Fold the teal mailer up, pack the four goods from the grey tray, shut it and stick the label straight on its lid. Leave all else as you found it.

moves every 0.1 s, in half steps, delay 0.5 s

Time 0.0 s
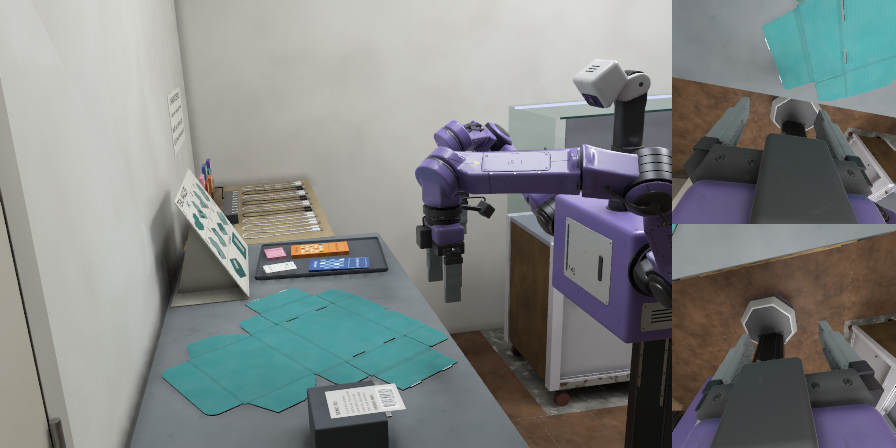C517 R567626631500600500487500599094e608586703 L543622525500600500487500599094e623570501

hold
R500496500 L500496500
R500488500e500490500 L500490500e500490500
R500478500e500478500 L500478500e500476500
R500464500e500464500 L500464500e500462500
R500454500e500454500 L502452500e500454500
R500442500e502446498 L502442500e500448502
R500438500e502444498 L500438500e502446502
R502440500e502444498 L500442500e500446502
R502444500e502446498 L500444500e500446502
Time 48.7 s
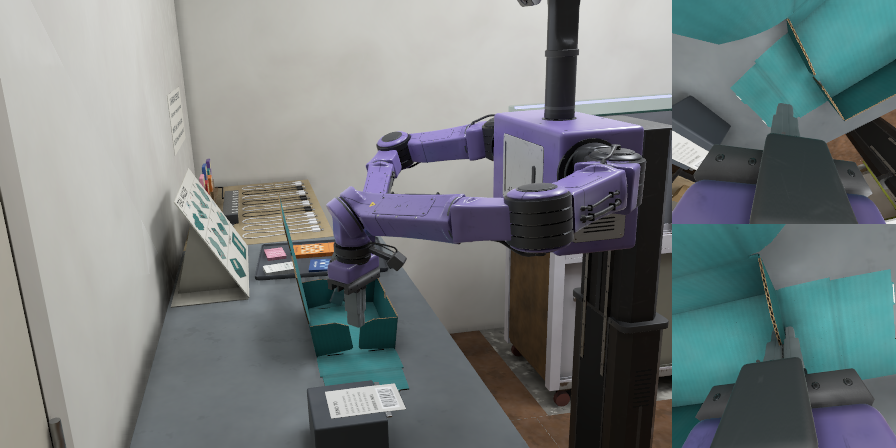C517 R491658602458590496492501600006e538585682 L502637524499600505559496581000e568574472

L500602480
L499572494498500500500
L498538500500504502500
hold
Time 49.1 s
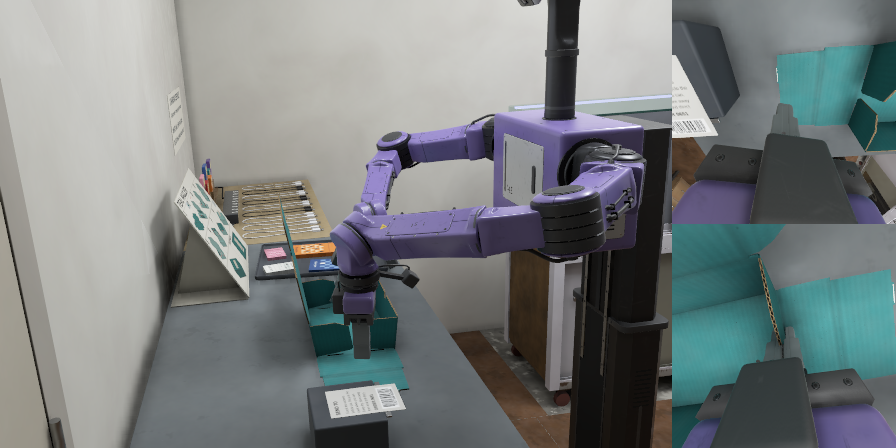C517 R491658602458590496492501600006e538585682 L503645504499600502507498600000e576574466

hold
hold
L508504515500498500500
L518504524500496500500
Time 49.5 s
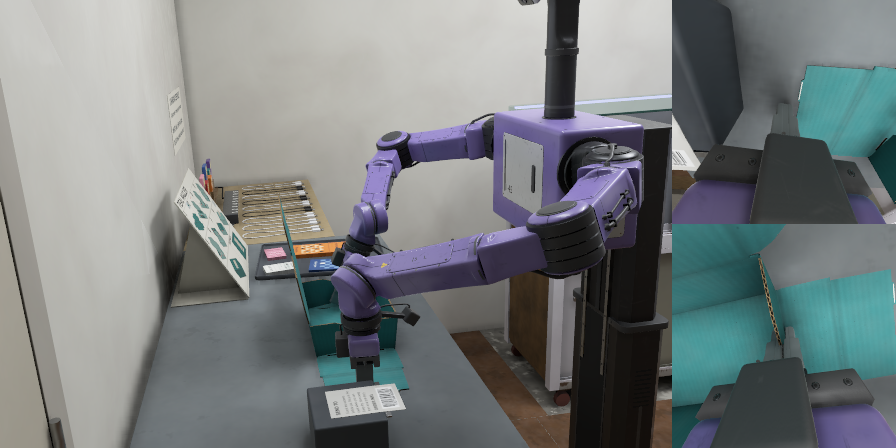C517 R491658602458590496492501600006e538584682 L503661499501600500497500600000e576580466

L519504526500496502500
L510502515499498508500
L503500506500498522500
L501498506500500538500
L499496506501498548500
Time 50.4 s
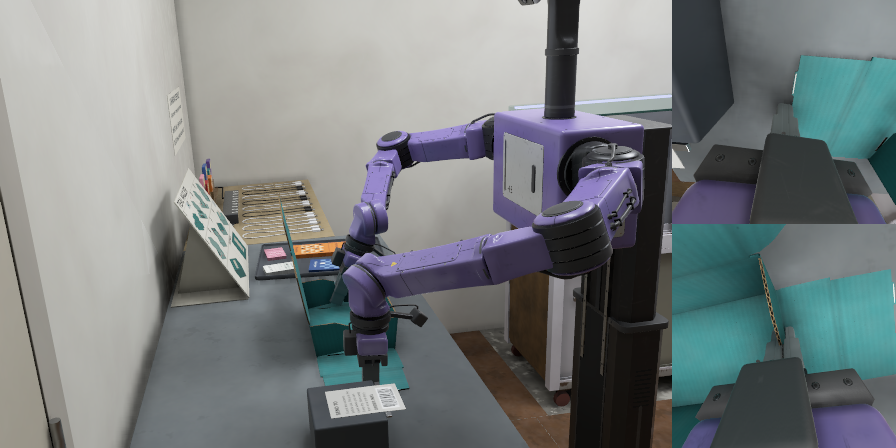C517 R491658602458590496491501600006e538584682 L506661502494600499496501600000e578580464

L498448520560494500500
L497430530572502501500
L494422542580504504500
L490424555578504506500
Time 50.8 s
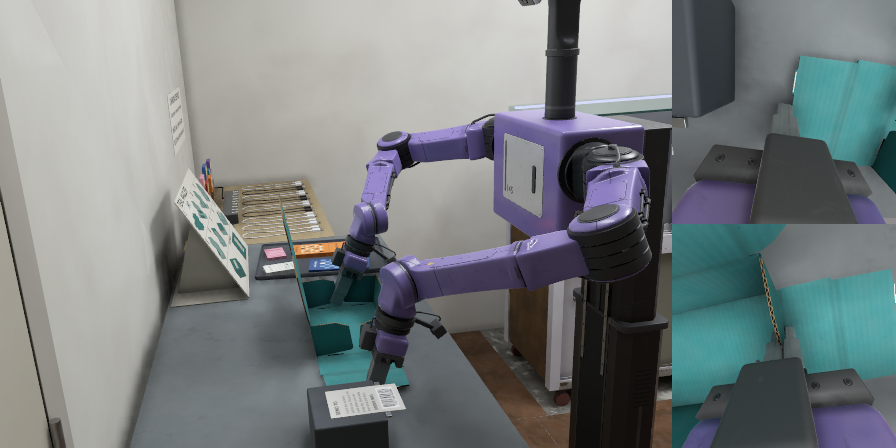C517 R492658602458590496491501600006e538585682 L506660502467594499492498600000e589580459

L489432569570506507500
L487454583548504507500e494518503
L486478593523502506500
L488494597491500505500
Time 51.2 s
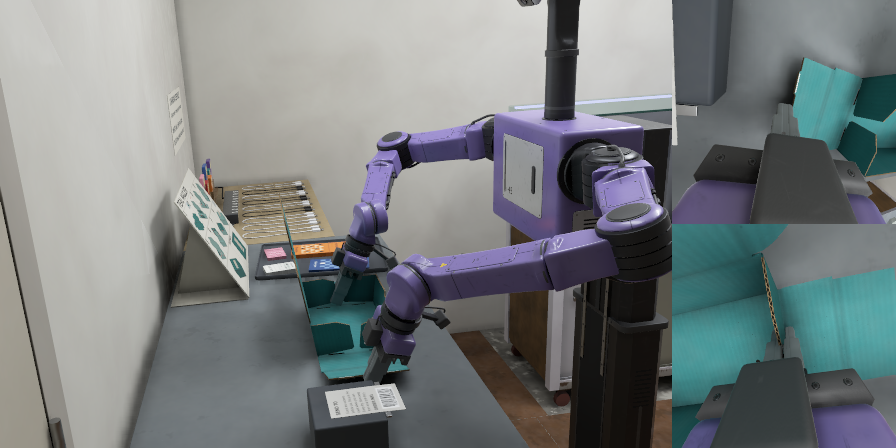C517 R492658602458590495491501600007e538585682 L506653505465590527486466593000e598579456

L491496590471498505500
L494496560471496505500
L495498530
hold
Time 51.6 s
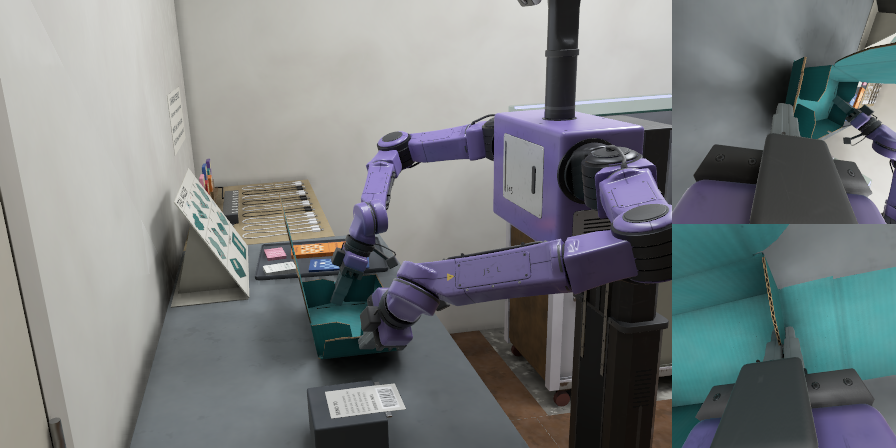C517 R492658602458590495491502600007e538585682 L505641516463570561491431572000e601580455

hold
hold
hold
L494496516481516508518
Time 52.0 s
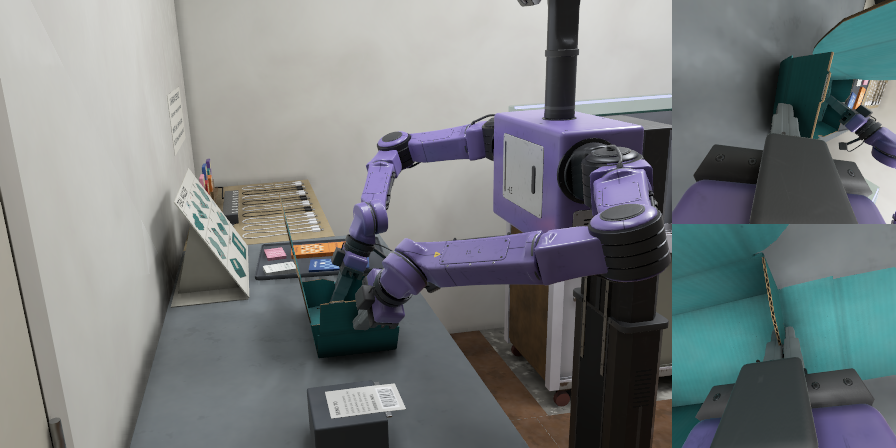C517 R492658602458590495491502600007e538585682 L503639531460574555492438578000e593579457

L493492527464530518540
L489496531461528524540
L487504527469512523540
L484514520482500520540
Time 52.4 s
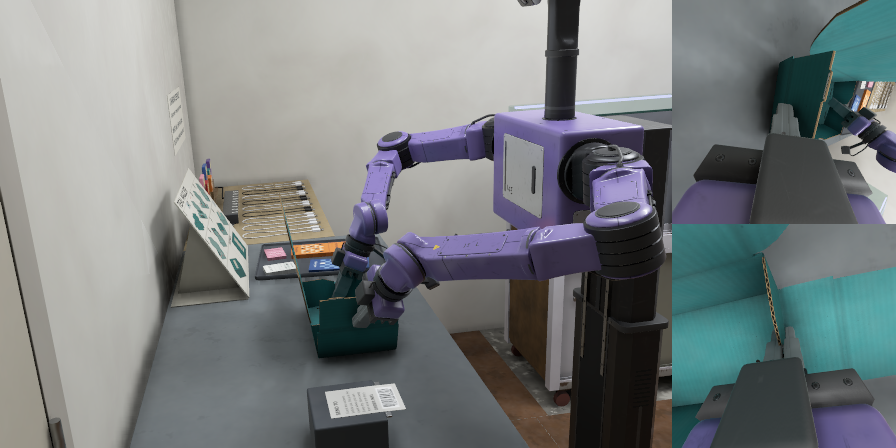C517 R492658602458590495491502600007e538585682 L503639532459575553492440579000e593579457

L486516523488496519508
L492518537492498515500
L499522550491496511484
L500522556485492507500e451518531
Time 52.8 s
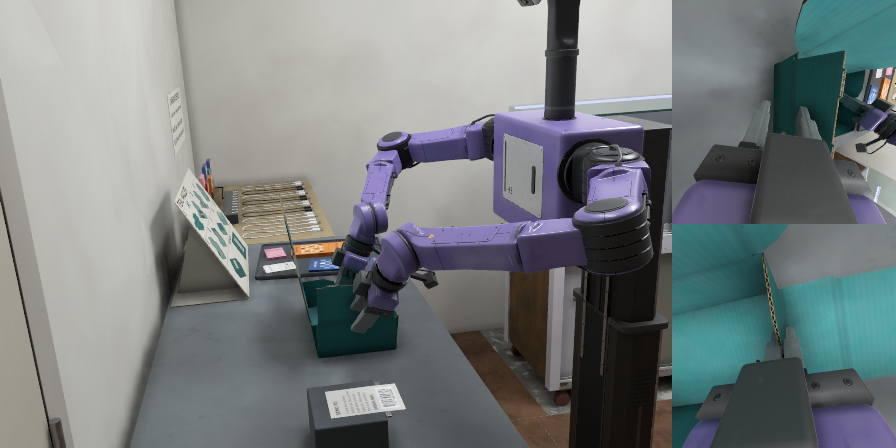C517 R492658602458590495491502600007e538585682 L502639535459579546507453588040e588577459

L497522548474486503496
L494530534462476500500
L492544519454470499500
L491562509454470495500
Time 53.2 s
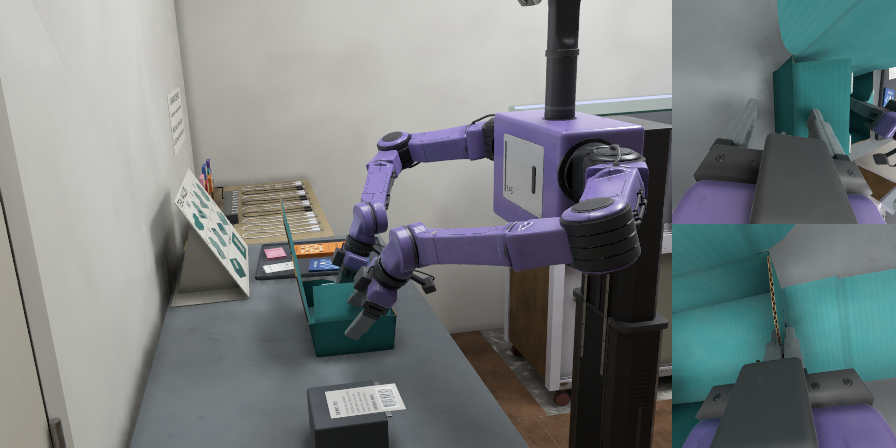C517 R492658602458591494491502600007e538585682 L500641539450578538511462592073e585578461

L490580503459474492500
L488596497471484487500
R490506499500500498500 L488508499504504498500 B500500500
hold
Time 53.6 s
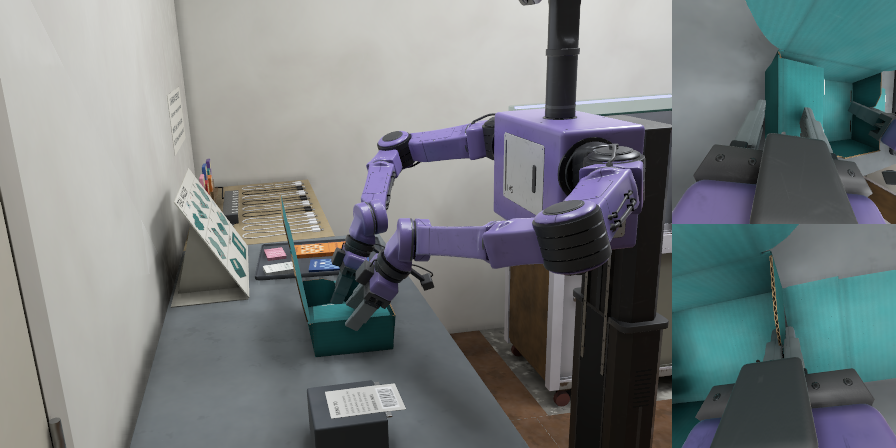C517 R492658602458591494491502600007e538585682 L500642546444580524505475597052e576579466

hold
hold
hold
R498510500 L494508497515518493497
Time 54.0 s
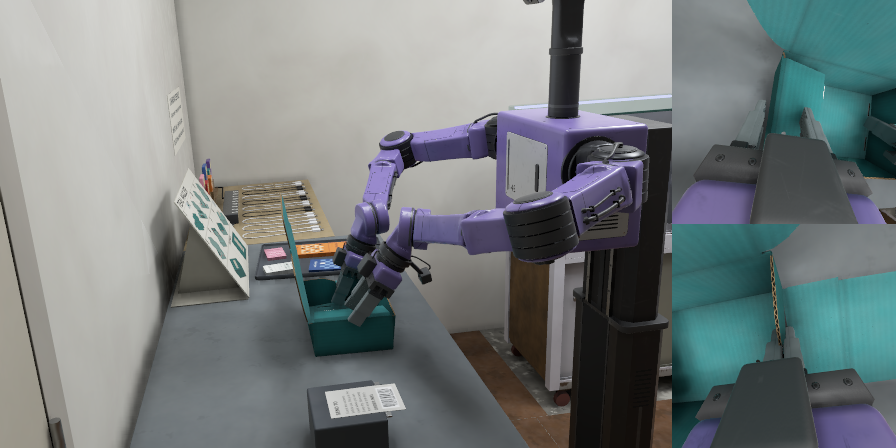C517 R492658603457590495491501600007e538585682 L500642548441581504493490599050e567578473

R496514498 L490506497531534491494
R498516500 L488502497539538494500
R498518500 L488498495536530500500
L490496497524518502500
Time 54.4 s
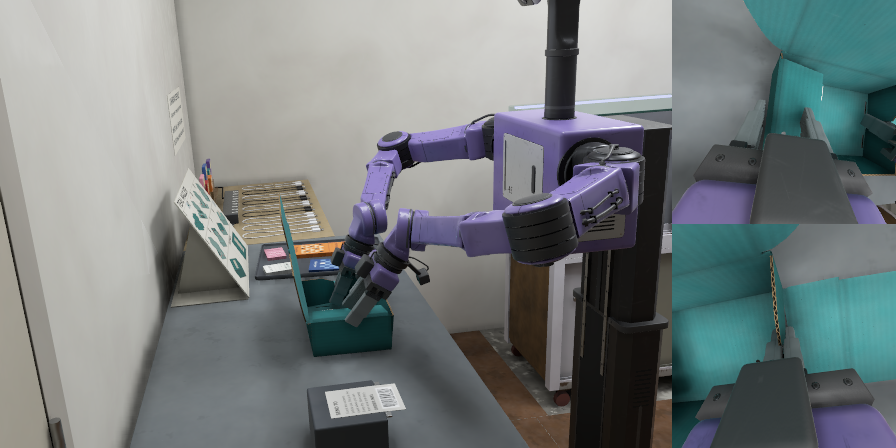C517 R491658603458590494491502600007e538585683 L499642548441581507495488599052e568578472

R498518502
hold
hold
hold
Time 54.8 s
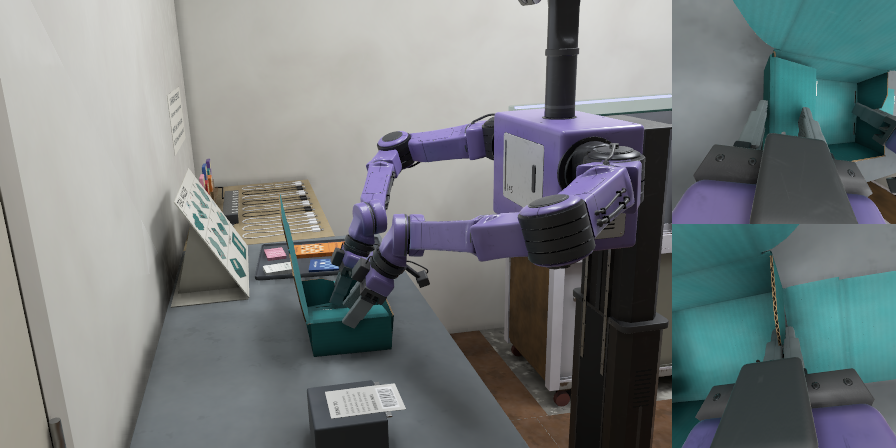C517 R491658603458590494491502600007e538585682 L498642548447580526508474596046e574578467

L500506502496496500500
L502508504490490499500
L503516506480486498500
L502522504472482497497e463506528
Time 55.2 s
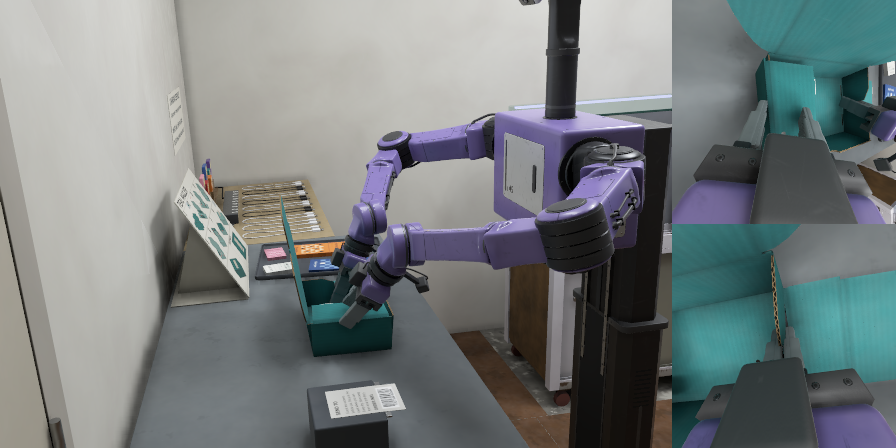C517 R491659602458591494491502600007e538585682 L497642548448576538516465592047e578579465

L500526500468480497500
L498526496466478496494
L497526492466478496500
L495526489468480497493
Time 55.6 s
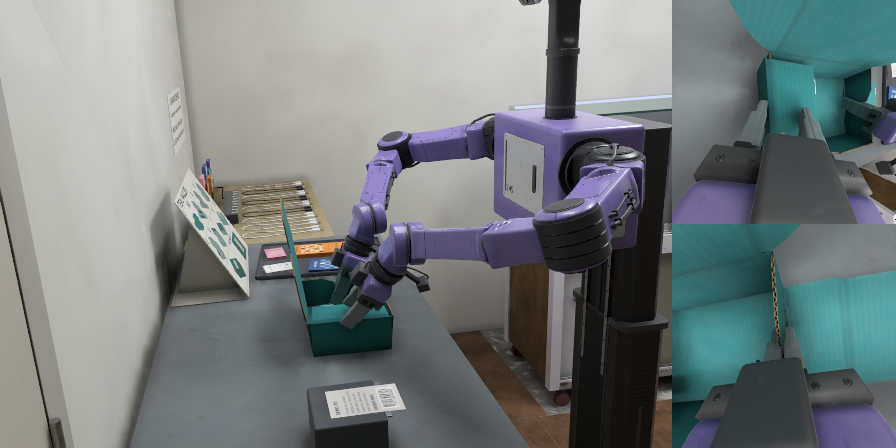C517 R491659602458591494491502600007e538585682 L498642548447578534513468594046e577579465

L491534491474484497500
L486542495480488498500
L483554494488492497500
L480558496494496495500
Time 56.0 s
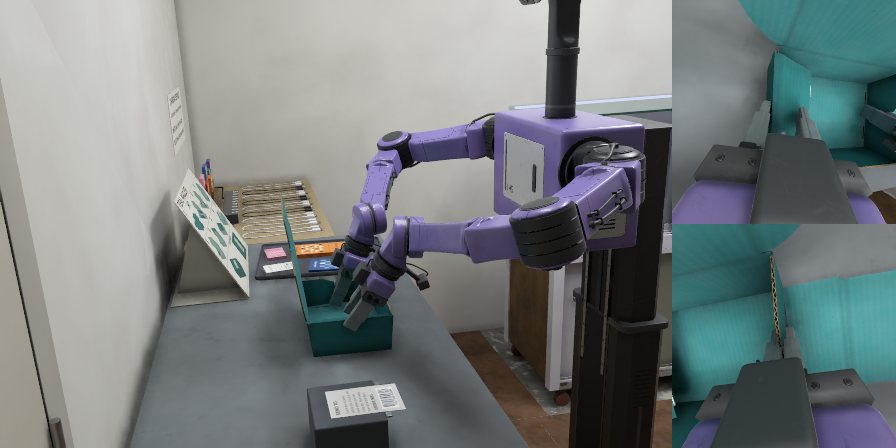C517 R491659602458591494491502600007e538585682 L498646548446583513501485599039e570579470

L484546496
L490526495498500498467
L495510491e505506494
L499502490e507506493
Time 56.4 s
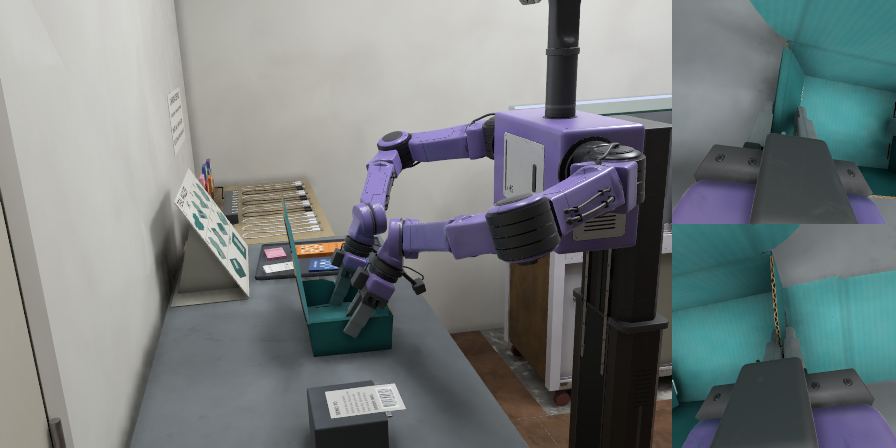C517 R491659602458591494491502600007e538585682 L498651547446584496492500600033e563579477

L499498492
L499494492
hold
hold
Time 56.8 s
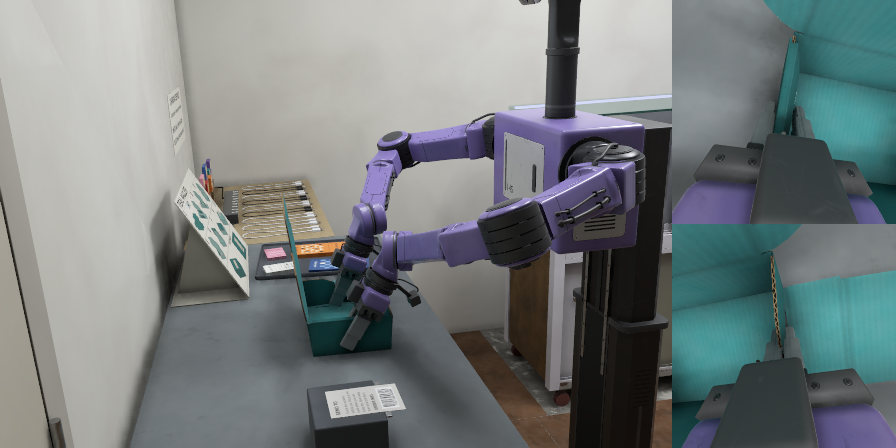C517 R491659603458591494491502600007e538585682 L496657546448585494490501600021e561581480

hold
L498500498
hold
R498514500
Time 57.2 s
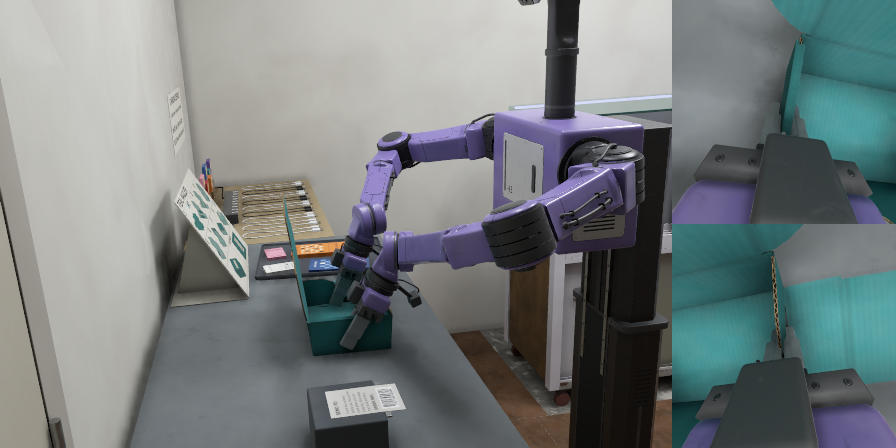C517 R491659603458591494490503600007e538585682 L496656545448585495491501600013e563582478

hold
L498502498500500500505
L498510498
L498518498
L498522498
L498526498
L498530498
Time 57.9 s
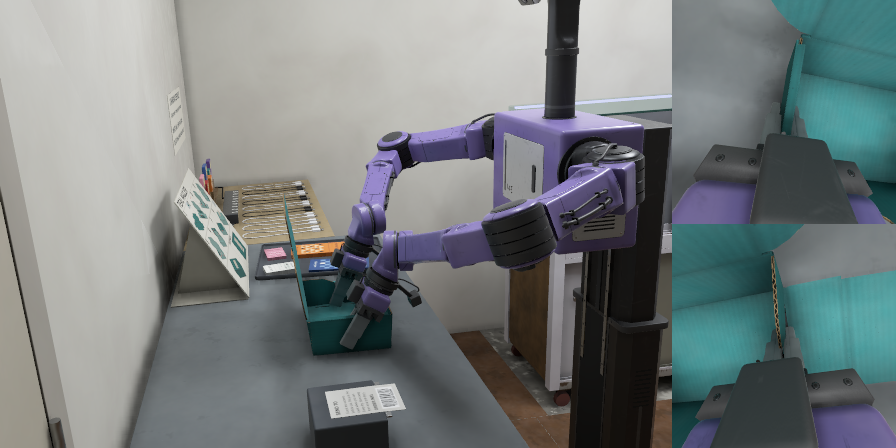C517 R491659603459591493490503599007e538585682 L496656545448585494491501600013e563582479

L498530496
hold
L498528496496498500510
L497528492488494501508
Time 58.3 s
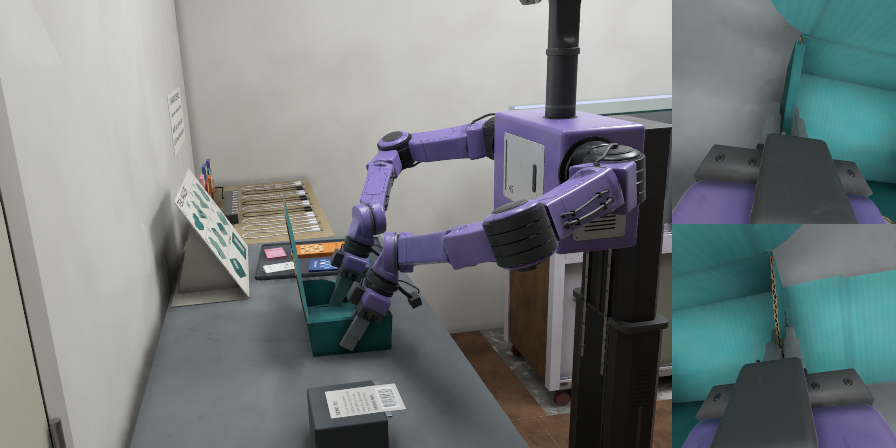C517 R491659603458591494491502600007e538585682 L496657544448585495491501600013e563582478

L495526487480488500505
L496524483474484501500
L496524485474484501500
L495524491479488504500
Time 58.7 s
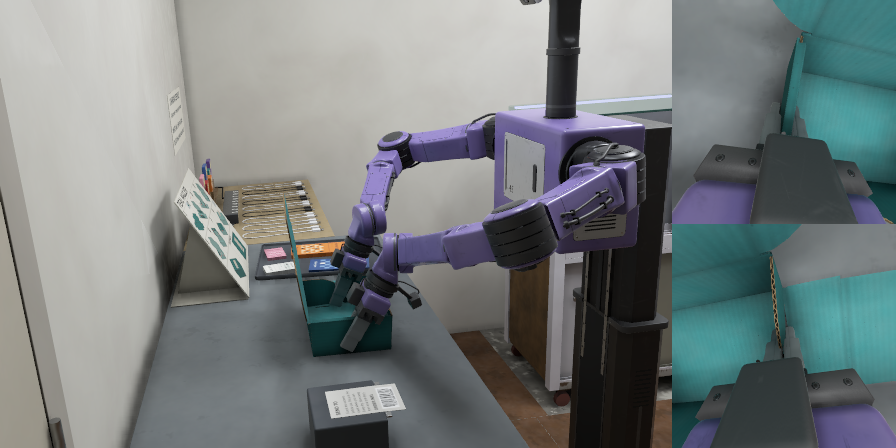C517 R491659603458591494491502600007e538585682 L496658544448585495491501600016e563582479

hold
L494526495491494505500
Le495518512
hold
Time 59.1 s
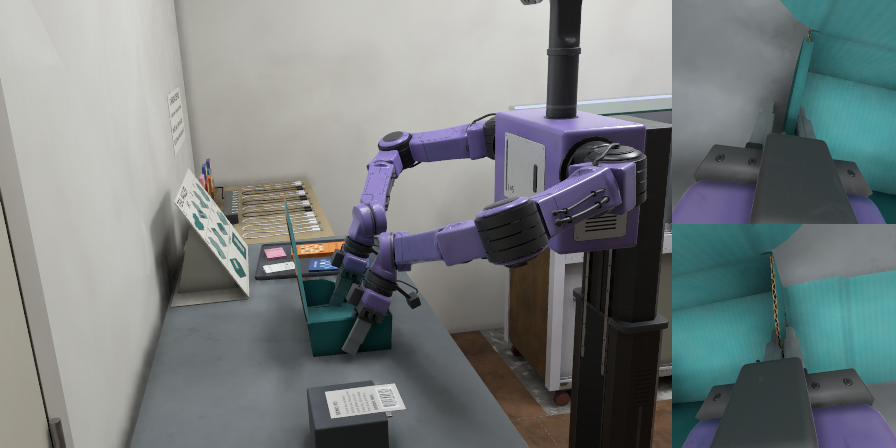C517 R491659603458591494491502600007e538585682 L496658542451586483486511598029e560581482

hold
hold
hold
R497506508504502498523 L494514503506500505494
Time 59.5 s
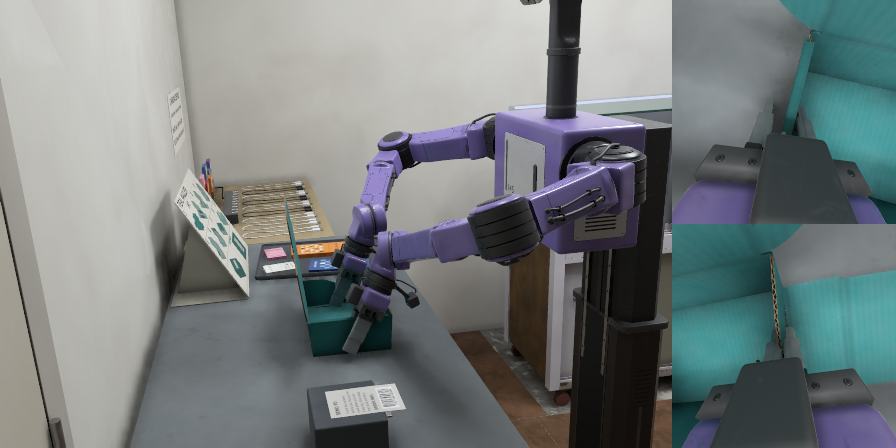C517 R491659603458591494491502600007e538585682 L496658542452585478484516597030e558581485

R498496516506502499500 L491502507514506505488
R502472518 L493498509519510506500
R507446513 L493496507519512508490
R512426503e505470513 L499496508515510508490
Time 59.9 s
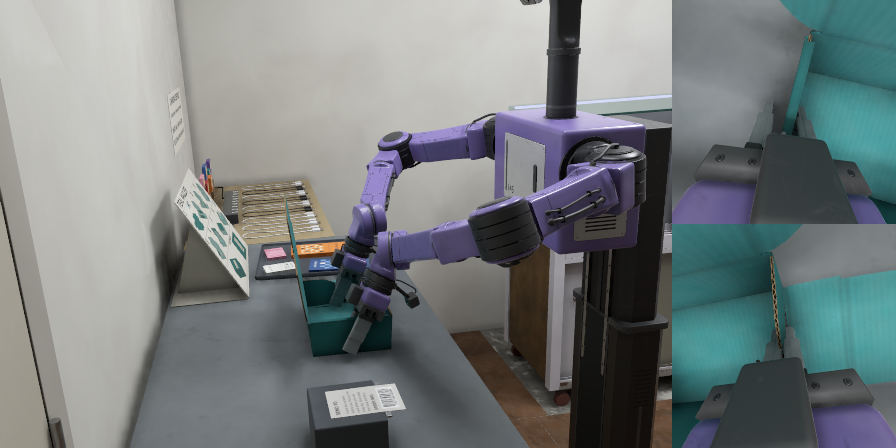C517 R491659603458591494491502600007e538585682 L496658542452585478483516597030e558582485

R516422502 L500498502505506507492
R514422501 L502504500502502504493
R511426511500500496500 L500512500498500502493
R503442547498500480500 L500514500500500500493
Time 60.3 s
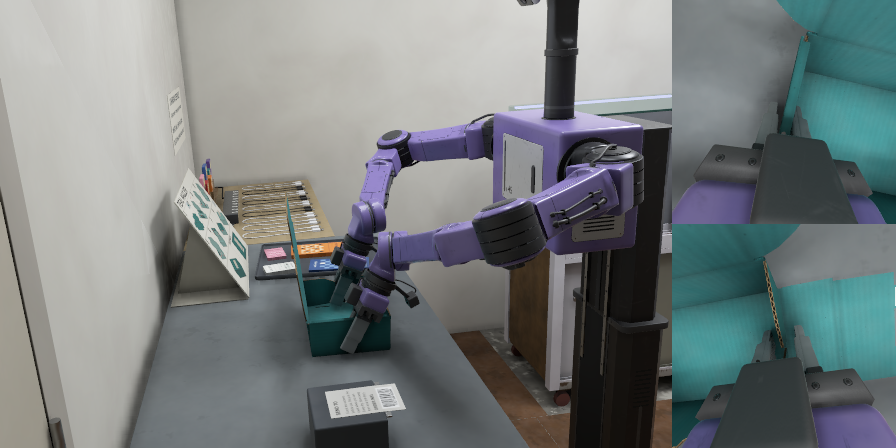C517 R491657605459591496491500600030e538584683 L496658544451586488488507599016e560582482

R493460588496498461500e538484556
R485478619495498451500e548494563
R486492631497496449500e546500555 L500510500498500504500e502510498
R488510633502494458500e540502542 Le502514500
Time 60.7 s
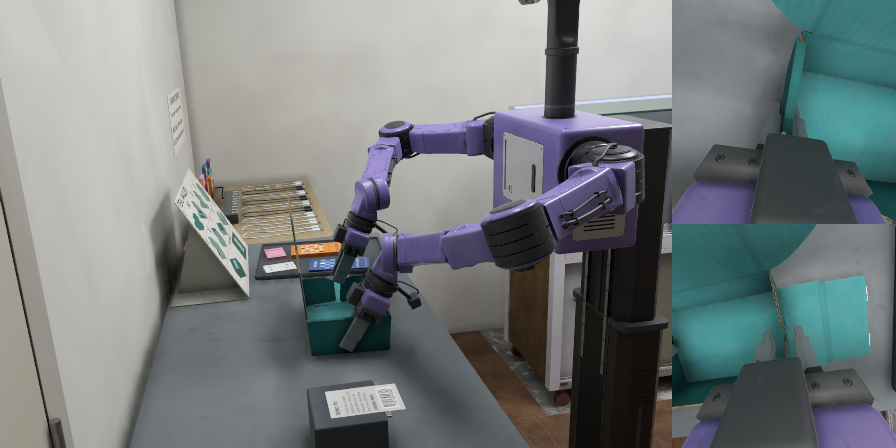C517 R494643605458591497491500600030e540578686 L496657544448585494491501600013e563582479

R488528629507494469470e533508534
R490554618510494477500
R491576602510496481500
R495602568
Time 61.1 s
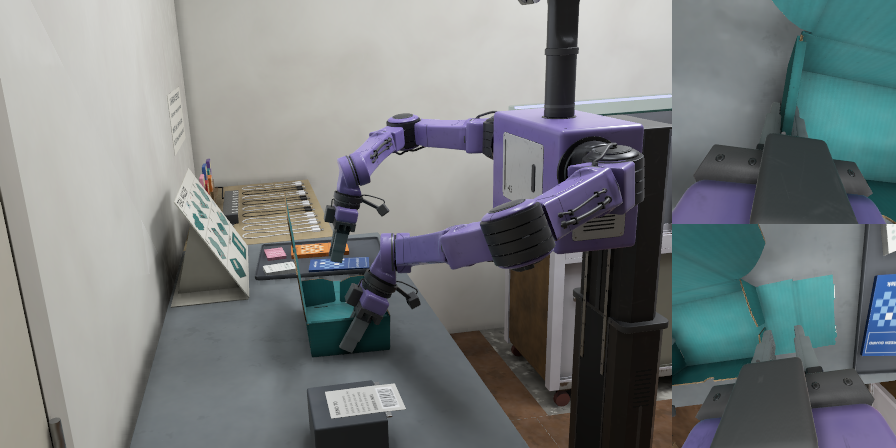C517 R493636620478597495491503600030e545574694 L495658544450586494491501600013e562582479

R496614534505498494500
R501600512502496498500e495536491
R500568502
R500536500
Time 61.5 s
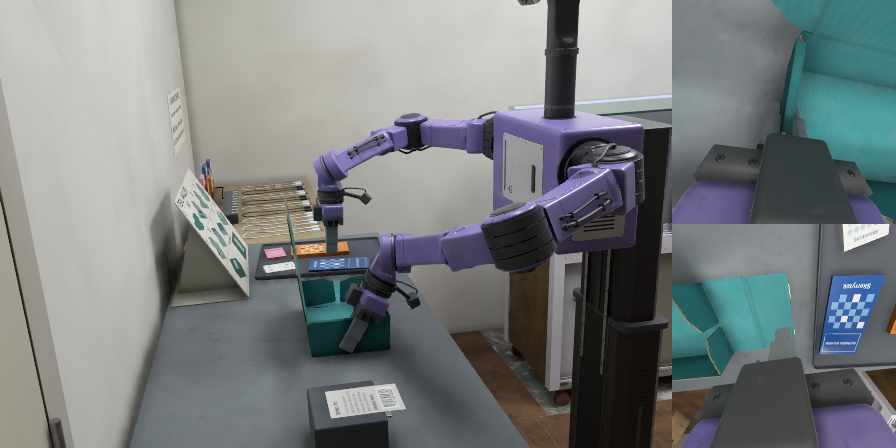C517 R491642642497600498488502599000e551575701 L495658544450586494491501600013e563583479

R498514498500498502500
hold
hold
hold
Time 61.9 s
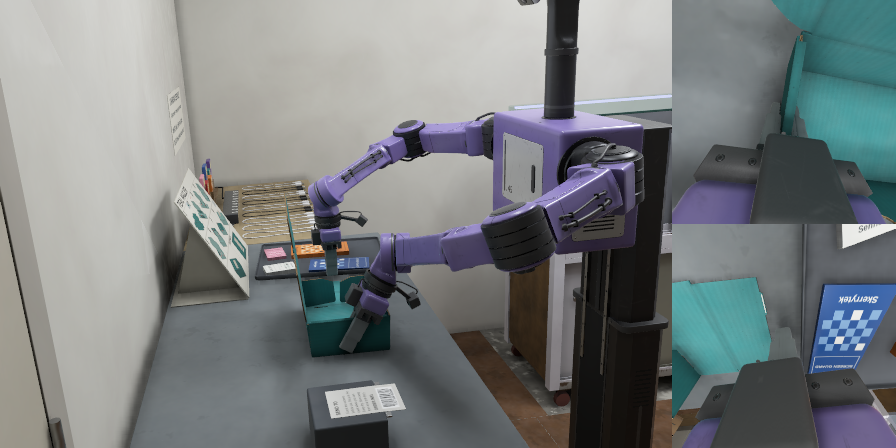C517 R490659648501600500486500599000e551580700 L495658544450586494491501600013e563583479

R492508485
R487508472500498500500
R485508470500496502500
R488506479499498508500
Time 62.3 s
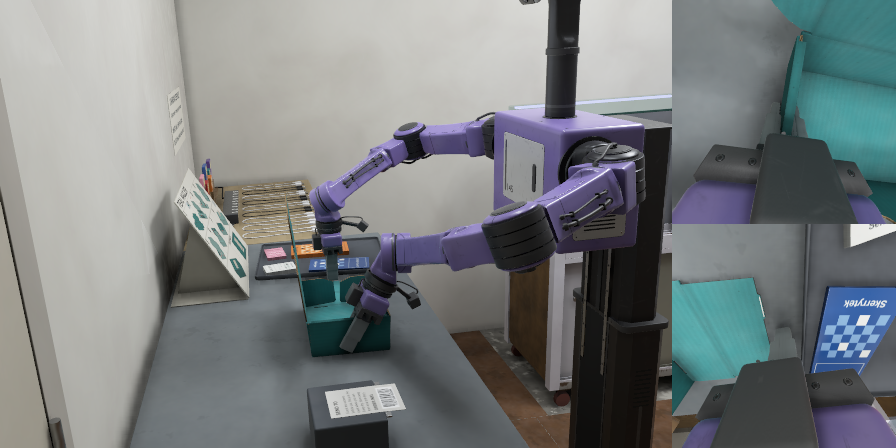C517 R490661648500600500485500599000e551582700 L496658544450586494491501600013e563583479

R491504487496498522500
R493502491492500537500 L498510500
R495500493491502549500
R497500494489506549500
